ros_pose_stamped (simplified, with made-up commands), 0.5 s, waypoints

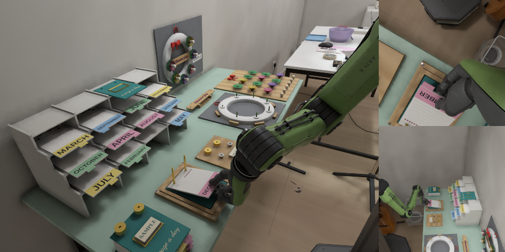R 402 -410 41, 19 -85 -49, -16 47 -87, 0, tips 14 39 124, 24 53 125, 6 53 125, -10 43 56. Base. Camera 727 -77 518, -51 -68 -53, -78 63 -5
pose: {position: {x: 0.4016, y: -0.4099, z: 0.0407}, orientation: {x: -0.118, y: 0.856, z: -0.502, w: 0.042}}
gripper: {position: 0.0000}
thumb: {thumb_x: 0.0145, thumb_y: 0.0394, thumb_z: 0.1235}
index: {index_x: 0.0236, index_y: 0.0531, index_z: 0.1252}
middle: {middle_x: 0.0058, middle_y: 0.0529, middle_z: 0.1247}
ring: {ring_x: -0.0104, ring_y: 0.0431, ring_z: 0.0556}
base: {forward: 0.0000, left: 0.0000, turn_left: 0.000}

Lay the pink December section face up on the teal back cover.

pose: {position: {x: 0.4019, y: -0.4094, z: 0.0404}, orientation: {x: -0.118, y: 0.856, z: -0.502, w: 0.042}}
gripper: {position: 0.0146}
thumb: {thumb_x: 0.0145, thumb_y: 0.0317, thumb_z: 0.1236}
index: {index_x: 0.0236, index_y: 0.0622, index_z: 0.1252}
middle: {middle_x: 0.0060, middle_y: 0.0626, middle_z: 0.1250}
ring: {ring_x: -0.0104, ring_y: 0.0416, ring_z: 0.0601}
base: {forward: -0.0001, left: 0.0000, turn_left: 0.000}
